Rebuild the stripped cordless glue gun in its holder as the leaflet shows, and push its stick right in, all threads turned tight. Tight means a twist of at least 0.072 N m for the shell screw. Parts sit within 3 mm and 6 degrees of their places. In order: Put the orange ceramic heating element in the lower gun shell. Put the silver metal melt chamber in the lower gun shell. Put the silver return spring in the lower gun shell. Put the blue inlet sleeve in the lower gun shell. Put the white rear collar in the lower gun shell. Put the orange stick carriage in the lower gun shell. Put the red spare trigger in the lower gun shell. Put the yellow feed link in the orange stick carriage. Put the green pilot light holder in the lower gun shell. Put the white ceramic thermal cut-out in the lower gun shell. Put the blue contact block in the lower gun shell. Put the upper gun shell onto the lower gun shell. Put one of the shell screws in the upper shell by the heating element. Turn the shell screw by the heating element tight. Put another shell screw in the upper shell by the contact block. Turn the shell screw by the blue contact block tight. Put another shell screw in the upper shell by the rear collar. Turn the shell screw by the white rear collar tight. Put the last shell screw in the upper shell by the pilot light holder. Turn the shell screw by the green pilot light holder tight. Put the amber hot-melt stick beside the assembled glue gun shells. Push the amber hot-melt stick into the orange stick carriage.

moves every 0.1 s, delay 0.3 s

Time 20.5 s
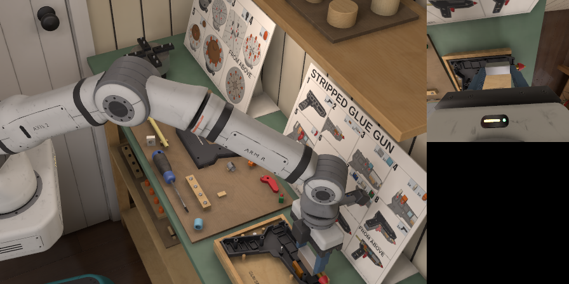C544 R549739411500600499543499410056e464651434

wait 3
R500506499501500500500
R499513499
R499516499
R499512500
R500510500
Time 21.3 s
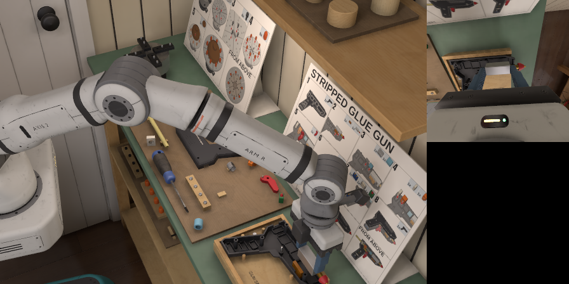C544 R549741411500600500544500410056e464652434

R500508500
R500505500
hold
hold
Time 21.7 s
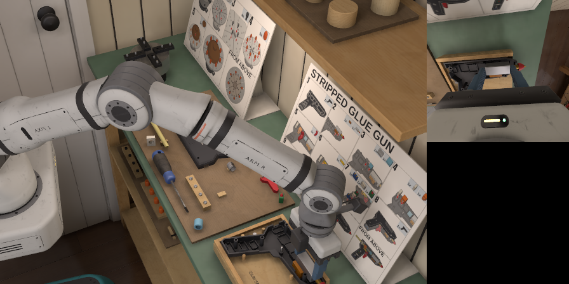C544 R549746411500600500544500410056e465654434

R500500500500500500510
R500500500500500500505
hold
hold
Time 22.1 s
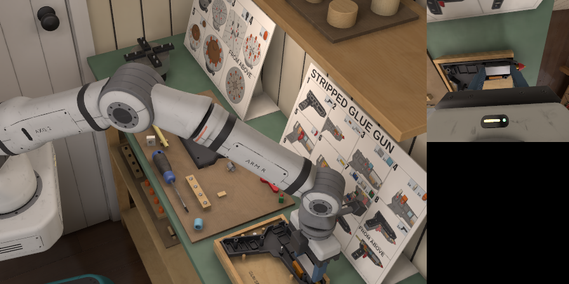C544 R549747411500600500544500410058e465654434

hold
hold
hold
hold
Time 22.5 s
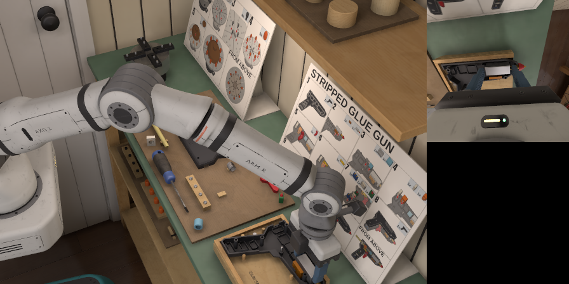C544 R549747411500600500544500410061e465654434

R498488503500497500500
R496478508500492500473
R490479520500478500500
R484491533500463500500
R480499543500451500500
R477499547500447500500
R476499549500445500500
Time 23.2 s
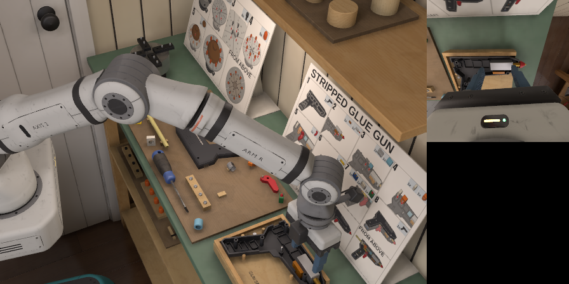C544 R546741419500600500567500426047e462647438

R476499549500445501500
R476499549500444501500
R476498549501444500500
R476498549501445500500
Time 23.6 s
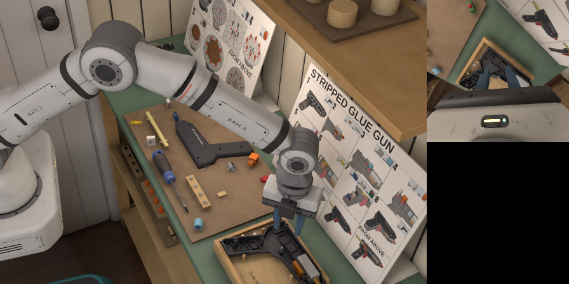C544 R536741438500600500600500492034e455636448

R477498549500445500500
R477499548500445501500
R477499548500444501500
R476501548501444500500
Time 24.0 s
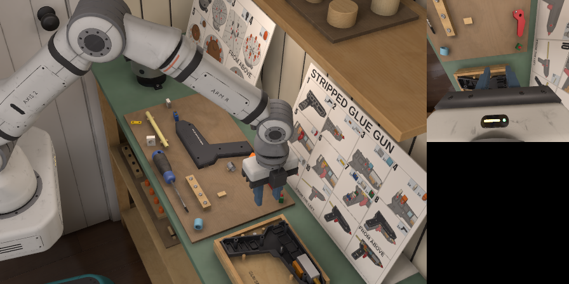C544 R528740455500600500582500557034e449629457

R477504548501445500500
R478513544500450500500
R481520539500456500500
R486522529500467501500
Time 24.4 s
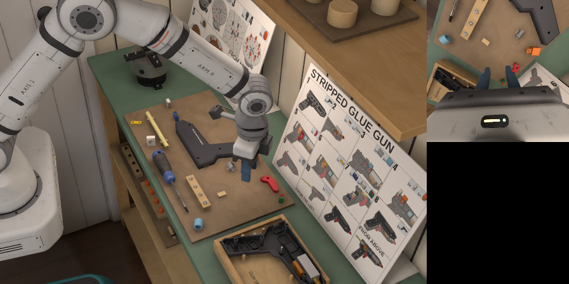C544 R518740475500600500518500598034e444625466

R491517520501477501500
R495509510501488500500
hold
hold
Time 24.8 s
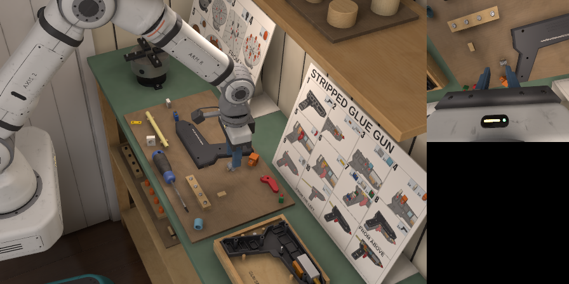C544 R511748490500600500460500592034e445627473

hold
hold
R500500500
hold
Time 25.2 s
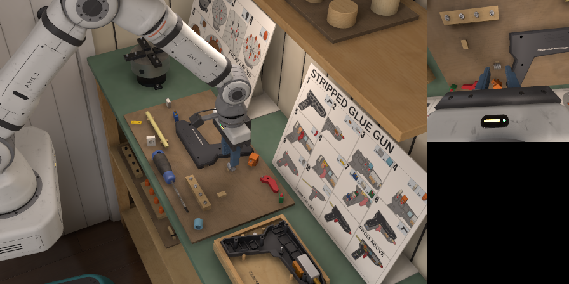C544 R511749491500600501457499590034e444627473

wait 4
R500507500499500500500
R501514499
R501516500
R501512500
R499506500
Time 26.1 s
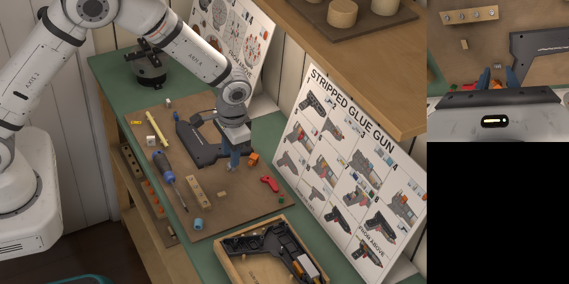C544 R511751491500600500457500590034e446628474

hold
hold
hold
R500500500
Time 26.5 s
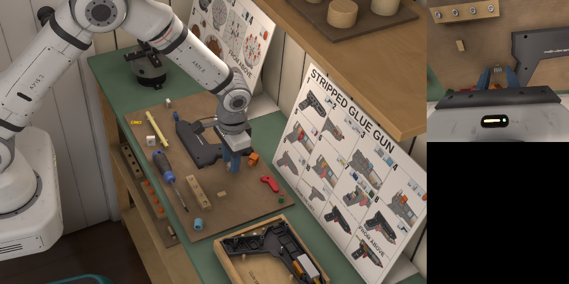C544 R511755491500600500457500590034e448630474

R500500500500500500466
hold
hold
hold
hold
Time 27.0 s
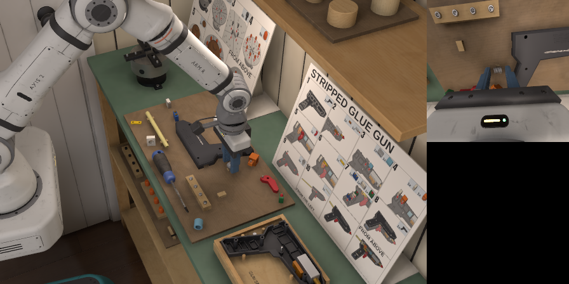C544 R511755491500600500457500590023e448630474

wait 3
R501486498
R503471493
R510459480
R516461465
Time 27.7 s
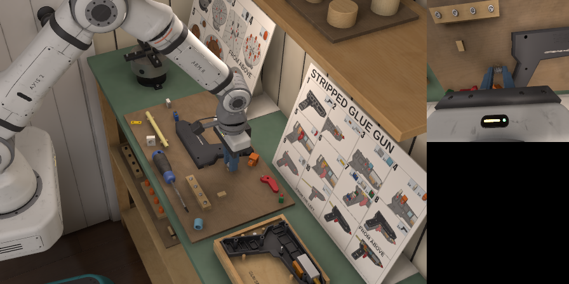C544 R511755491500600500457500590019e447629474

R523473451
R527487443
R529497439
R530499438
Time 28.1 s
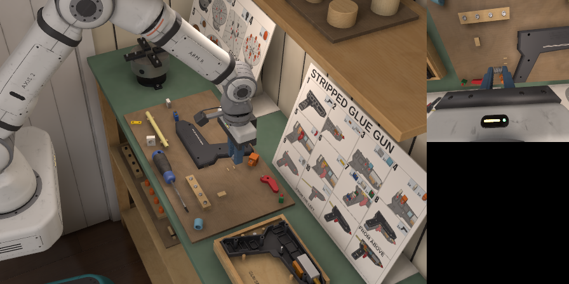C544 R516740481500600500457500590019e443625466

R529500438
R529500439
R529500439
R528501442
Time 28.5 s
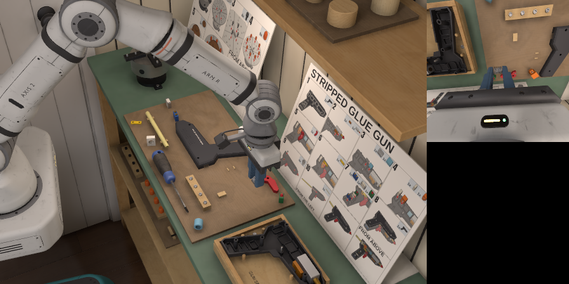C544 R528738457500600500457500590019e450630455

R522505453
R516509467
R508507483
hold
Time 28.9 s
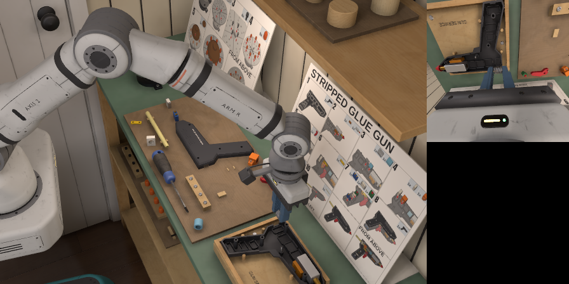C544 R539738433500600500457500590019e457639444

hold
hold
hold
hold
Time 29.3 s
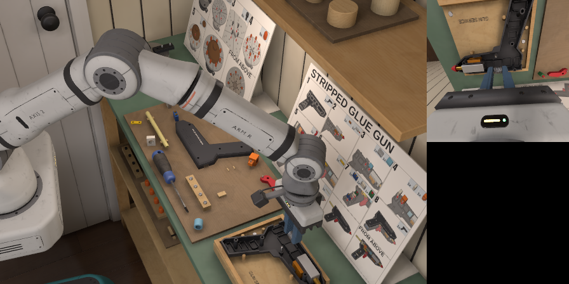C544 R542741426500600500457500590019e459642442

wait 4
R501507500500499500500
R501514500
R501516500
R500512500
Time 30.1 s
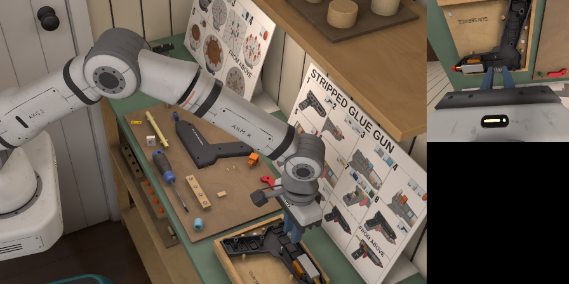C544 R542741426500600500457500590019e459643442

R499509500
R499508500
R500505500
hold
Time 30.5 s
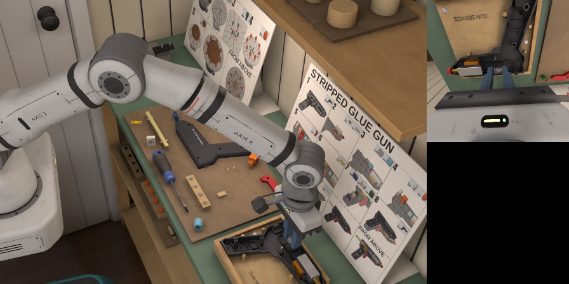C544 R542747426500600500456500590019e461645441

hold
R501500500500500500510
R501500500500500500504
hold
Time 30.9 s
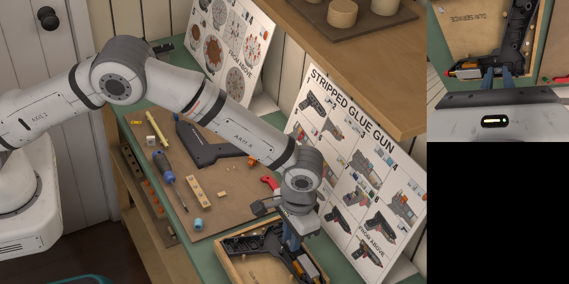C544 R542748426500600500456500590019e461645441

hold
hold
hold
R497487501501499500500
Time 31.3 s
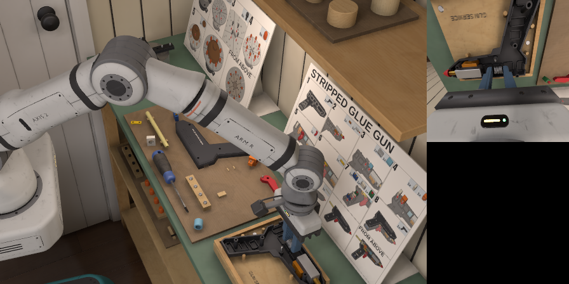C544 R542748426500600500456500590023e462646441

R493475503501496500510
R477475509502486501500
R460486516504475503500
R446494522505467504500
R440497524505464505500
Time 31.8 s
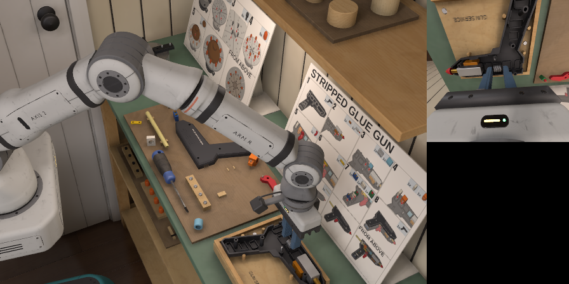C544 R541742427500600501453499588023e457640442

R436499525504462506500
R437503523504462507500
R442511521503464507500
R449520518502469506500
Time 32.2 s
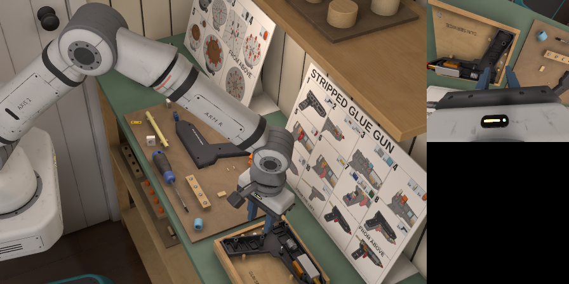C544 R519740436493600505419491558033e446627446

R462522514501477505500
R474518509501484504500
R487510504500492502500
R495504501500497501500
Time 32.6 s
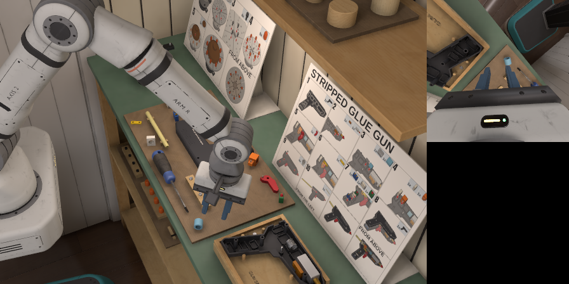C544 R497745444483598503403483515033e440623450

hold
hold
hold
hold
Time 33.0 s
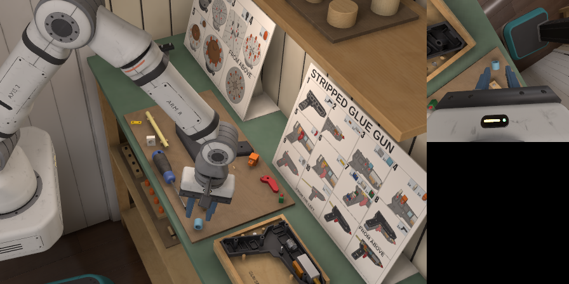C544 R492749445480598501402480504033e441623451

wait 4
R500508500
R501516499500499500500
R501518499
R501514499
hold
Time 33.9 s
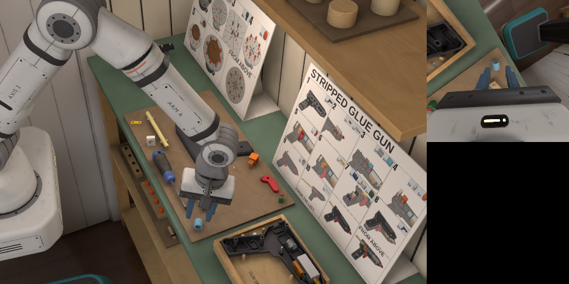C544 R492752445480598501402480504033e443624451

R500503500
R500500500
hold
hold
